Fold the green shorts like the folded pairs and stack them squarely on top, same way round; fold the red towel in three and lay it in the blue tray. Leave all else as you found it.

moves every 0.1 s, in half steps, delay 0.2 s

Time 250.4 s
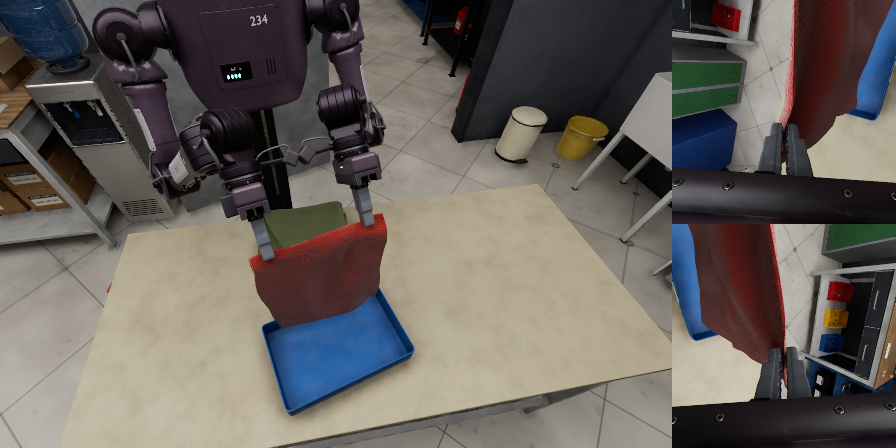C550 R474617330524579443531439427005e405633401 L519617349524579443469562572004e524631448

hold
hold
hold
hold
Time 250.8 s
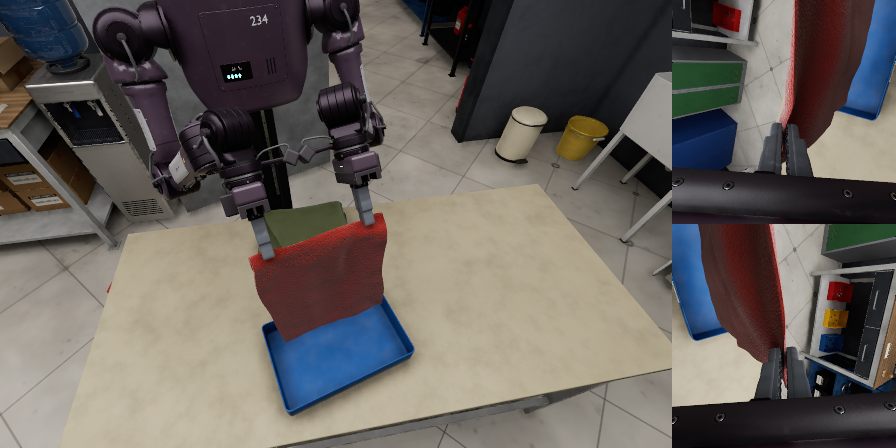C550 R474617330524579443531438428005e405633401 L518617349524579443469562572004e524631448

hold
hold
hold
hold
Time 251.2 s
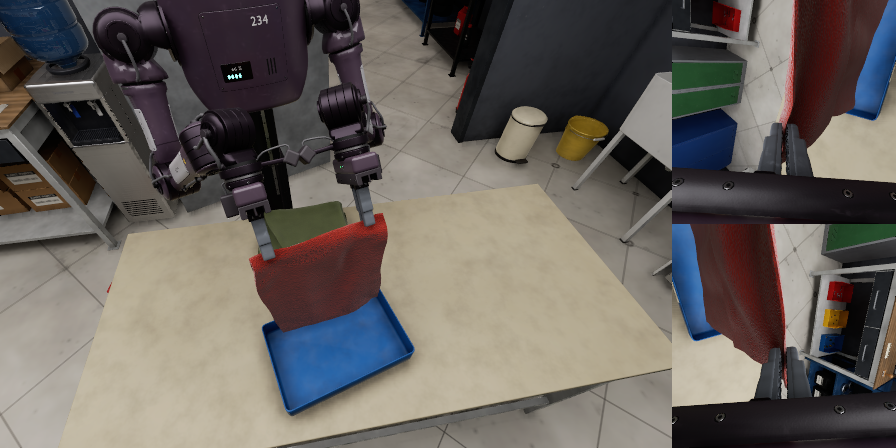C550 R474617330524579443531438427005e405633401 L519617349524579443469562572004e524631448

hold
hold
hold
hold
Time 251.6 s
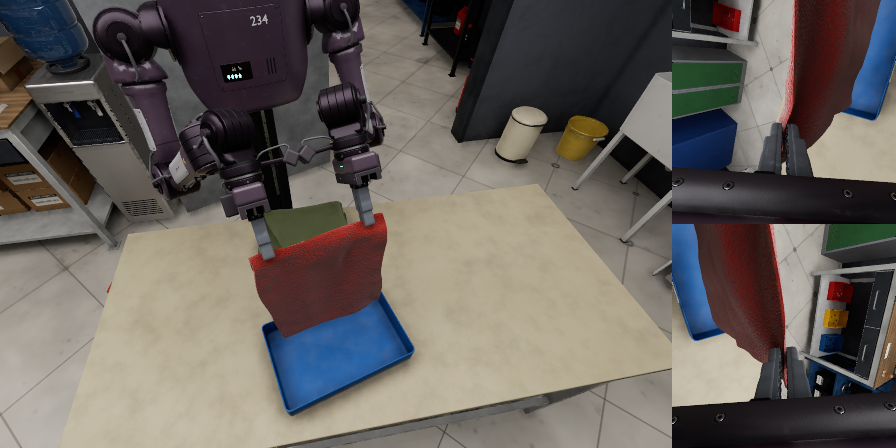C550 R474617330524579443531438427005e405633401 L519617349524579443469562572004e524631448

hold
hold
hold
hold
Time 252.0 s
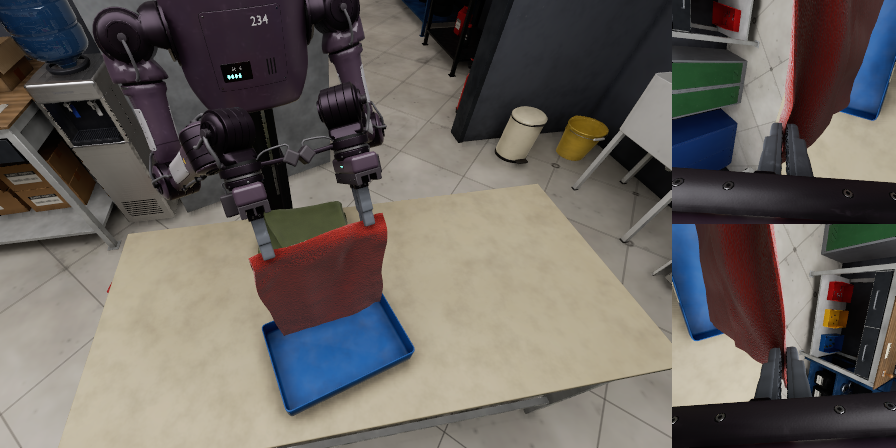C550 R474617330524579443531438427005e405633401 L519617349524579443469562572004e524631448

hold
hold
hold
hold
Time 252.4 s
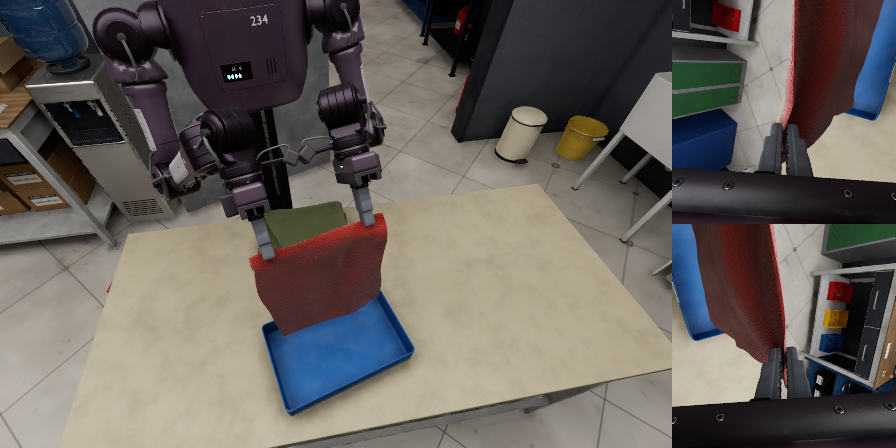C550 R474617330524579443531438427005e405633401 L519617349524579443469562572004e524631448

hold
hold
hold
R496510505502500501500 L495510507502500501500
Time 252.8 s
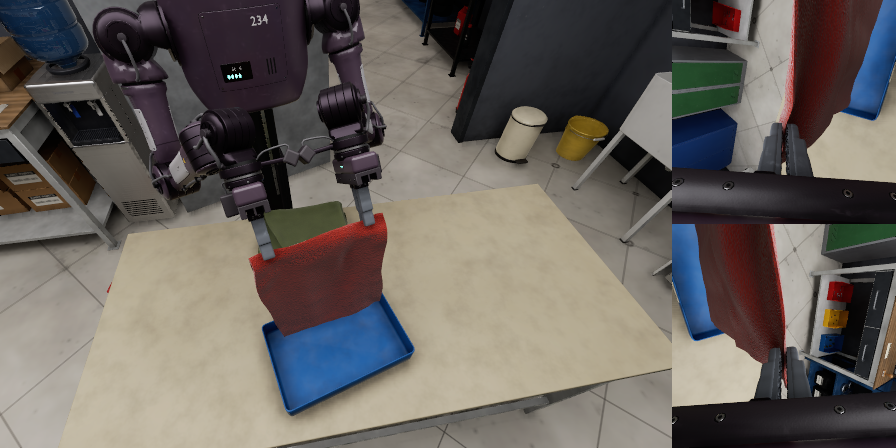C550 R474617330524579443531438427005e405633401 L519617349524579443469562572004e524631448

R493522508504500502500 L492522510504498502500
R489526511504500502500 L491524511504498502500
R489524511504498502500 L491524511506500502500
R492524510506498502500 L491524511505500504500
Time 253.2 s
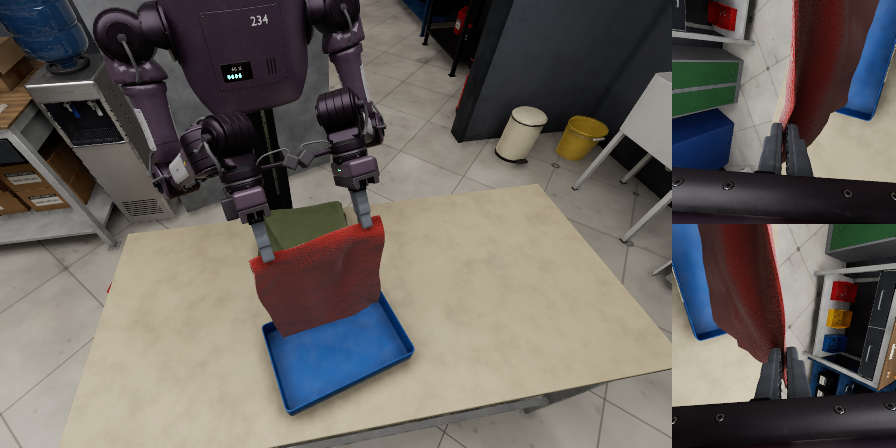C550 R473621331524580445531440426005e404633402 L518621350524580445469560573004e525632449

R494524510506500502500 L491524511505498504500
R494522510504500502500 L494522510506498502500
R494522510504500502500 L494524510
R494522510506500502500 L493522512504500502500
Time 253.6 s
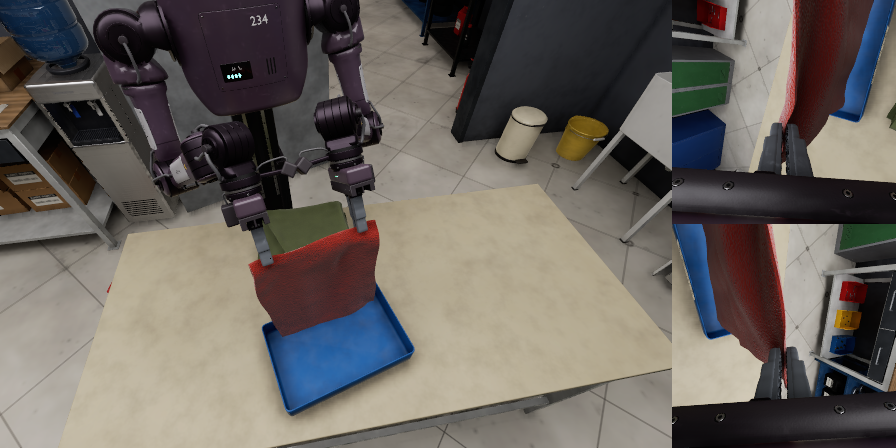C550 R471627333523583448533444424005e402635406 L516627352522583448467556576004e523633452

R493522512506500502500 L494520515506500502500
R493522512504500502500 L495520513506500502500
R495520513504500502500 L495522513506500502500
R495520511505500504500 L495520511506500502500
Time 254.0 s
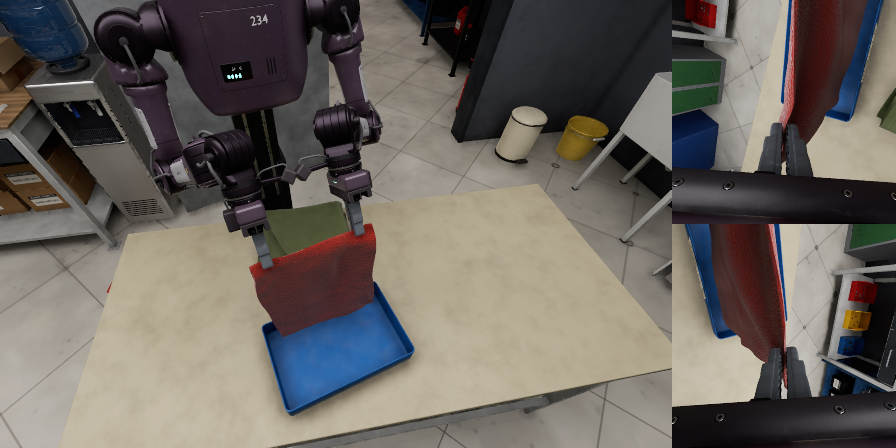C550 R470632335522585451534447422005e400636409 L515632355521585451466553578004e523634455

R497518507505500504500 L497518507506500502500
R499516502504500502500 L499516502
R501514498504500502500 L502514496504498502500
R504512491504500502500 L504512491503498503500
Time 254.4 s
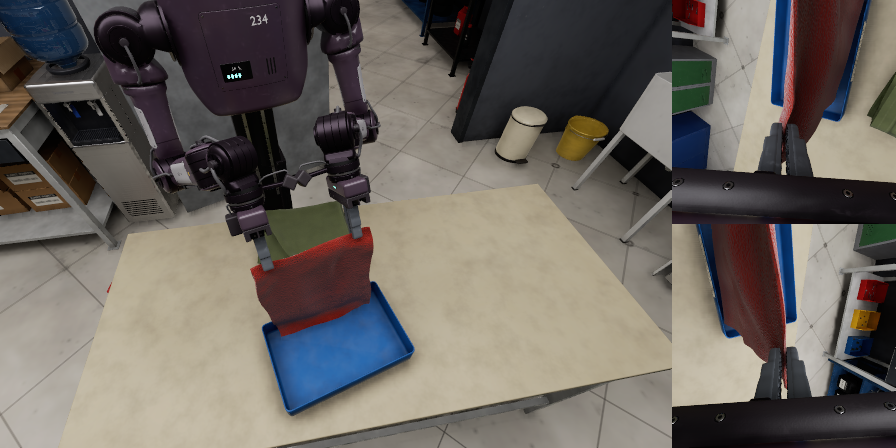C550 R470636336520587454535450421005e400636410 L514636356520587454466550580004e521635457

R507510483504500502500 L507510483503500503500
R509508478 L509510478504500502500
R511510474502500501500 L512510477504500502500
R511512474504500502500 L512512477504500502500
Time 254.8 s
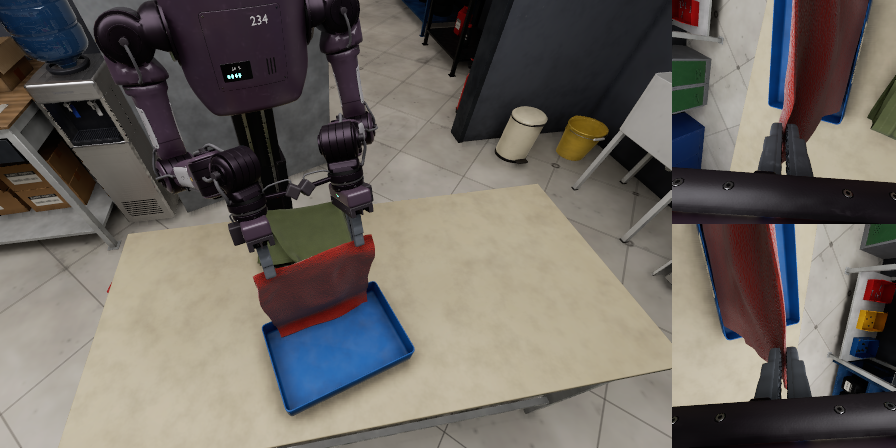C550 R471639333519588457535453419005e402636410 L516639353519588456465548581004e519635455

R509514478504500502500 L510512476504500502500
R510514480502500501500 L509514478
R510518480504500502500 L510518480502500501500
R508520480 L509520482504500502500
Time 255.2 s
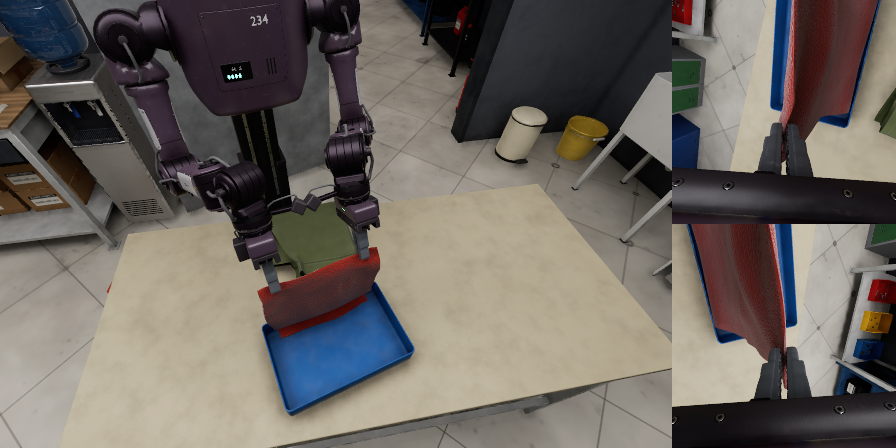C550 R474642327518589459536455418005e406635406 L518642346518589459464545582004e517634450

R508522480502500501500 L508522480504500502500
R508524480504500502500 L509524478504500502500
R509524478504500502500 L509526478504500502500
R509526478504500502500 L508526480504500502500
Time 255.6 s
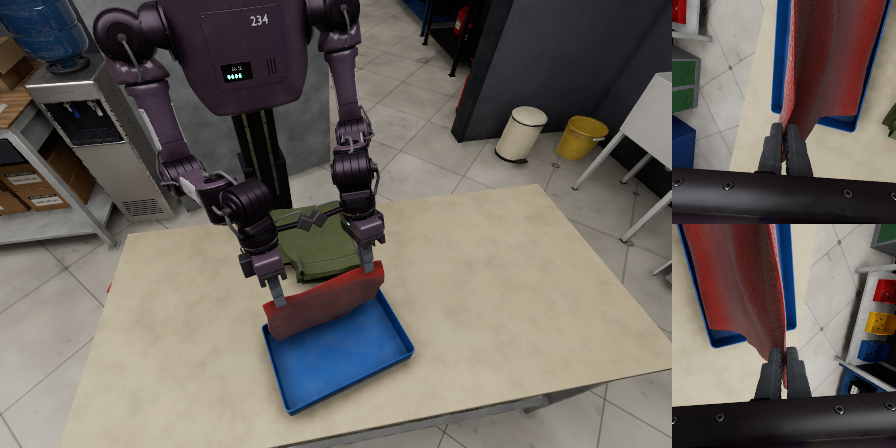C550 R476648322517591461536458417005e408633403 L520648341517591461464542583004e515633447

R509524478 L510526480504500502500
R508524480502500501500 L511524479
R509524478504500502500 L509524478504500502500
R511524479 L509524478
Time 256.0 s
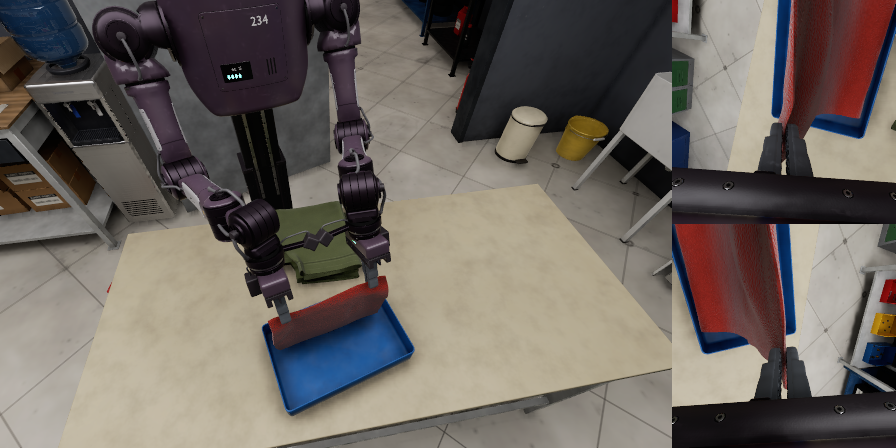C550 R478654316516592464537461416005e411631399 L523655335516592464464540584004e514632442

R512526477502500501500 L511524479504498502500
R509526478504500502500 L511526479
R509524478 L510526476504500502500
R509526478502500501500 L509526478
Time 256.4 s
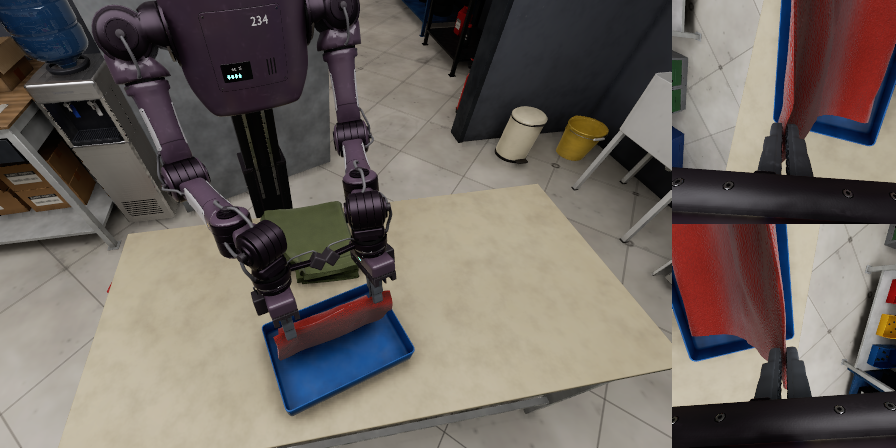C550 R481660311515593466537463415005e413629396 L525660330515593466463537585004e513630438

R509526478 L511524479502500501500
R509522478502500501500 L510522480502500501500
R508522480504500502500 L508522480504500502500
R508520480 L508522480
